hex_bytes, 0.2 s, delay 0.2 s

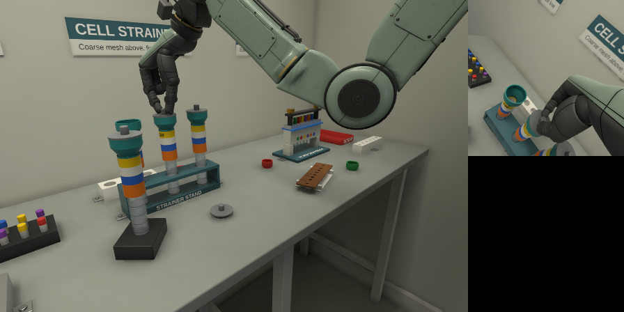R -164 82 601, 0 100 0, -85 0 53, 2, tips 20 42 149, 22 73 150, 8 54 76, -13 52 67. Base. Camera 320, -1 33 94, 100 3 0

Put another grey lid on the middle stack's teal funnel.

80A7F5762800800800D1A7FF79D8007EF8628008007FD83E8007E3851800800800
